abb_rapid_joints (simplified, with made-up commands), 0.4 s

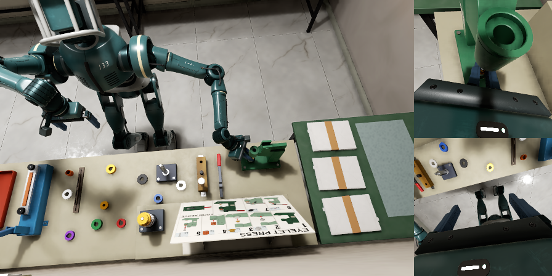R joints 138 3 -107 68 -41 98 -119, 415 25 418, 0 0 -100, 0 -100 0, 110. L joints 19 71 -23 84 -154 71 -101, 461 670 70, 29 67 -68, 92 -39 0, 13. Torso joints 365. Base. Camera 816 489 1159, -40 -2 -92, 6 100 -5
T_ROB_R: MoveAbsJ [138.3,3.1,-106.6,67.7,-41.0,98.2,-119.1], v10, fine, tool0;
T_ROB_R: g_MoveTo 110.0;
T_ROB_L: MoveAbsJ [19.0,70.9,-23.3,84.0,-153.8,71.2,-101.1], v10, fine, tool0;
T_ROB_L: g_MoveTo 12.8;
Set_torso [365.3];
Set_base [0.0,0.0,0.0];

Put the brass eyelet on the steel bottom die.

T_ROB_L: MoveAbsJ [19.1,70.8,-23.3,83.9,-153.8,71.2,-101.1], v10, fine, tool0;
T_ROB_L: g_MoveTo 27.8;
Set_base [-0.1,0.1,0.0];
